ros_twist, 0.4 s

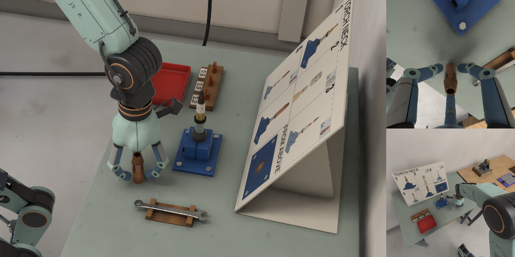R 424 -202 32, 0 0 -100, 15 -99 0, 33, tips 0 -25 146, 22 12 146, -21 12 146. Camera 526 -1018 907, 0 73 -68, 100 3 4

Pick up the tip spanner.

twist: {linear: {x: 0.000, y: 0.000, z: 0.029}, angular: {x: 0.00, y: 0.00, z: 0.00}}
gripper: {position: 0.035}
thumb: {thumb_x: 0.000, thumb_y: 0.000, thumb_z: 0.000}
index: {index_x: 0.000, index_y: 0.002, index_z: 0.002}
middle: {middle_x: 0.000, middle_y: 0.000, middle_z: 0.000}
